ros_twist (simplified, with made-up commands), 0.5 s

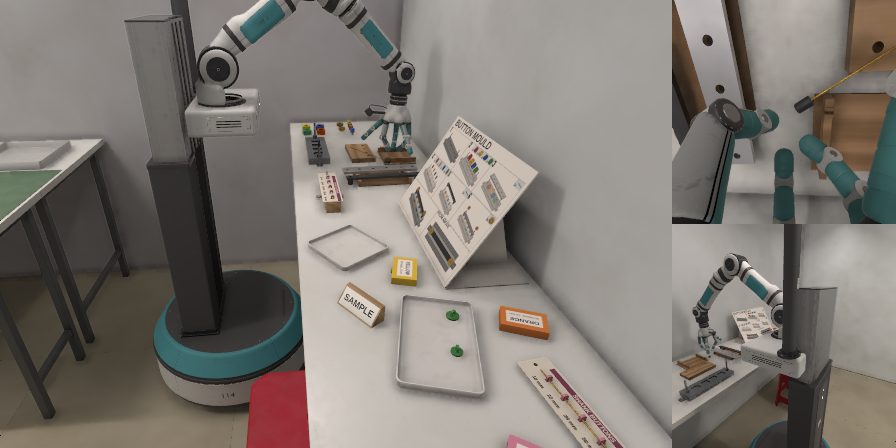R 627 47 879, -8 -7 -99, 84 53 -10, 27, tips 0 -21 146, 113 -37 129, 13 18 145, -13 18 146, -112 -36 130. Base. Camera 239 -1378 1366, 11 87 -48, 99 -13 0

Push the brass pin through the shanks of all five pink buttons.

twist: {linear: {x: 0.005, y: -0.002, z: -0.035}, angular: {x: 0.02, y: 0.02, z: 0.00}}
gripper: {position: 0.028}
thumb: {thumb_x: 0.000, thumb_y: 0.000, thumb_z: 0.000}
index: {index_x: 0.000, index_y: 0.000, index_z: 0.000}
middle: {middle_x: 0.000, middle_y: -0.003, middle_z: 0.000}
ring: {ring_x: 0.000, ring_y: 0.000, ring_z: 0.000}
little: {little_x: 0.000, little_y: 0.000, little_z: 0.000}
cmd_vel: {linear: {x: 0.000, y: 0.000}, angular: {z: 0.000}}
